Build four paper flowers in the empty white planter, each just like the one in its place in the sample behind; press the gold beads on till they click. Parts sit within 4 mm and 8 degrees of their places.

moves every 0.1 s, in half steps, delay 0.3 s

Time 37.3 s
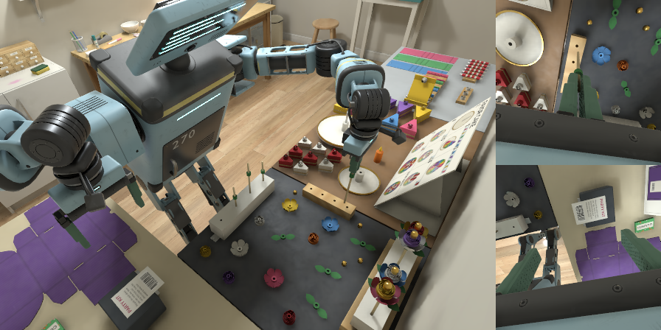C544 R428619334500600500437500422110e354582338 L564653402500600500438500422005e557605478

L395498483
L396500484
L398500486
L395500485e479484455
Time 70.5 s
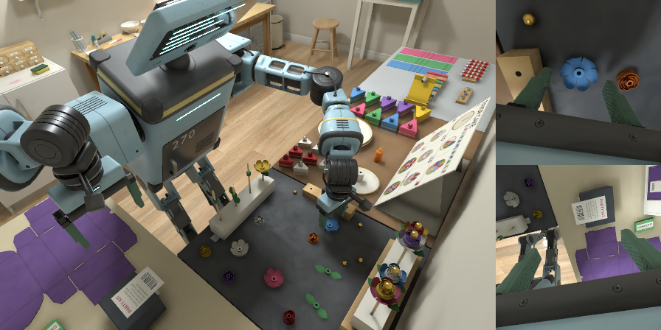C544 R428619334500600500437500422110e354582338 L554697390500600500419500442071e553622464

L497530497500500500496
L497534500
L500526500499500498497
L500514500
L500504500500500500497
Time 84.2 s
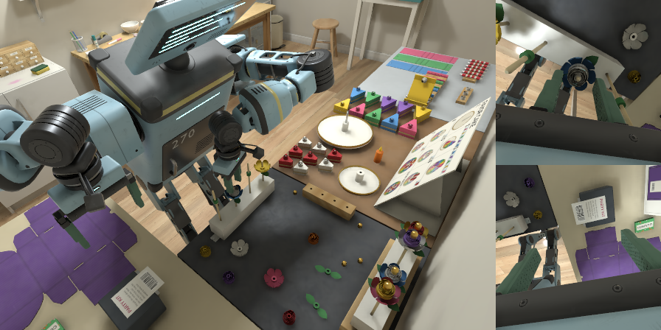C544 R428619334500600500437500422110e353582338 L480666402500600500460500408042e541599447

L607482476499502498500
L607486476
L607484476500500497500
L596486481500500497500
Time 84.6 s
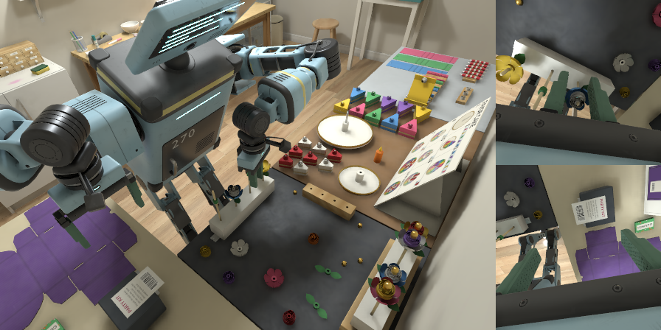C544 R428619334500600500437500422110e353582338 L500659399501600500459500409028e547596458

L580488484499502496500
L555492488
L532496492
L515498496
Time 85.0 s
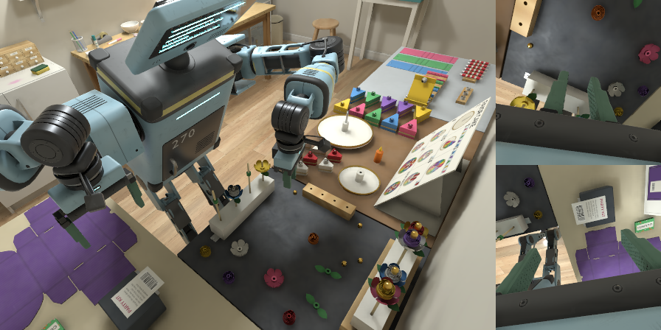C544 R428619334500600500437500422110e353582338 L523655394502600499458500409028e551598465

hold
hold
L500500500
B500500499
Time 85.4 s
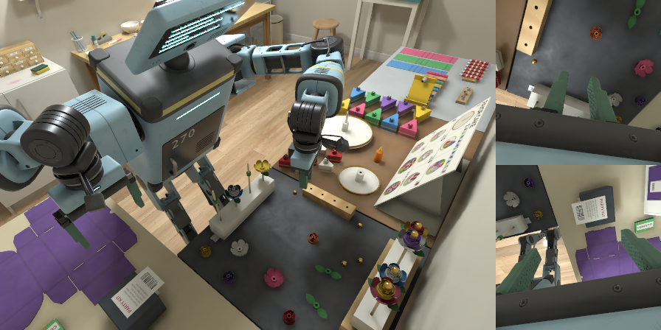C544 R428619334500600500437500422110e353582338 L531654392503600499458500409028e552598466

B500500489
B500500472
B501500456
B501500447
B500501448
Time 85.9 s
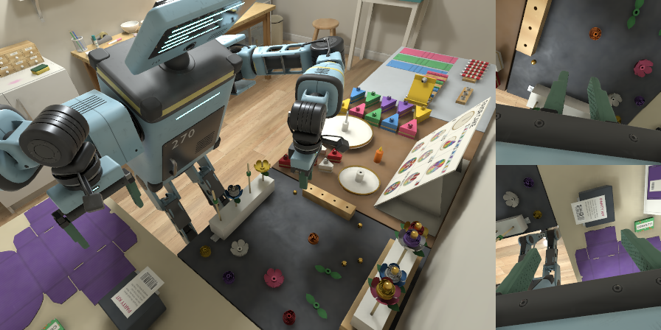C544 R427619334500600500436500423110e352582339 L531654391503600499457500410028e552598464

B500501458
B500500475
hold
hold
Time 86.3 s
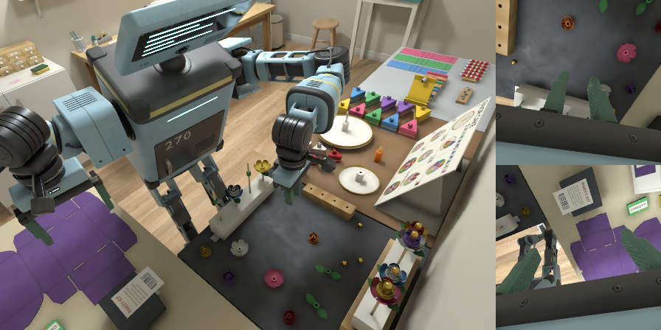C544 R409619335500600500425500434110e335582351 L520654376503600498444500417028e552598446

hold
hold
hold
hold
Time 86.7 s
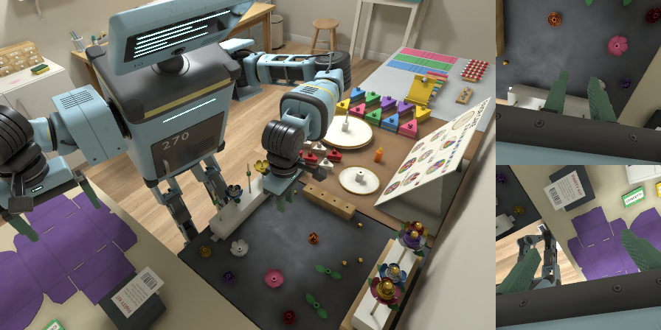C544 R403619336500600500422500437110e331582355 L516654372503600498440500420028e551598440

hold
L513508497
L525520495
L546538488498502499500
L565552483
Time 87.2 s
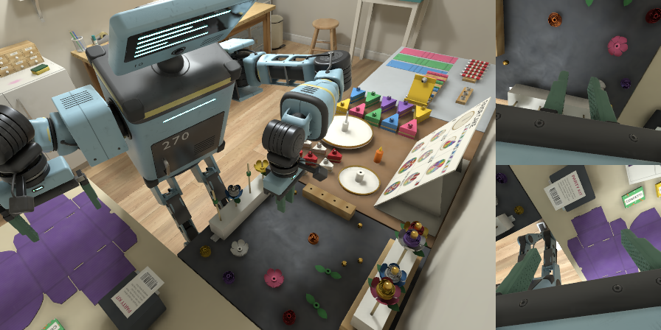C544 R403619336500600500422500437110e331582355 L516654372503600498440500420028e551598440

L575562484
L578562483
L579562482498502499500
L580564480
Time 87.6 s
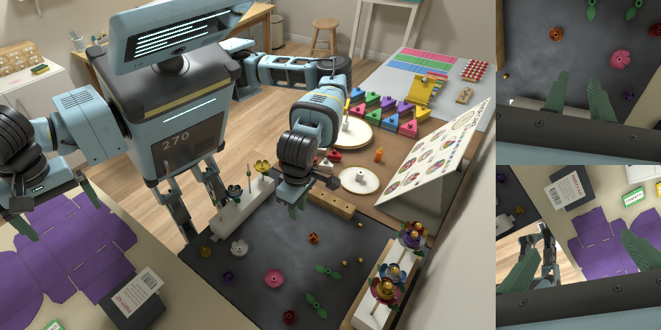C544 R403619336500600500422500437110e331582355 L526662370503600497440500420028e553603442

L580564480500502497500
L579564482
L579564482
L576562482498502499500
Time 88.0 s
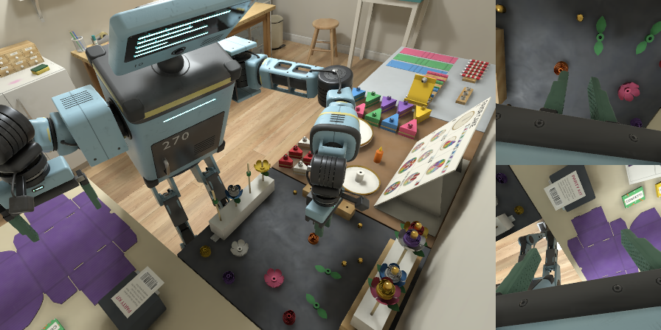C544 R403619336500600500422500437110e331582355 L543676366504600497439500421028e554612442

L566554482497502497500
L554544484
L537530489
L522518495
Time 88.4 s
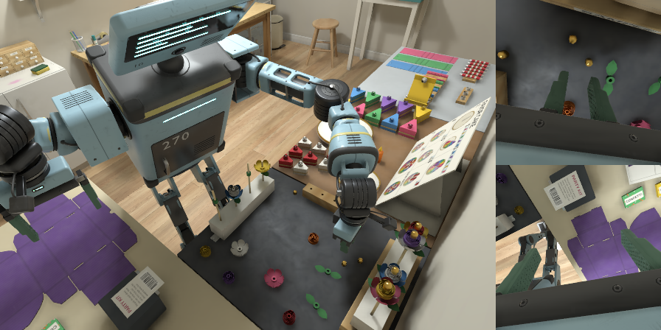C544 R403619336500600500422500437110e331582355 L561690362504600497438500421028e551621438

L511506496
hold
hold
hold
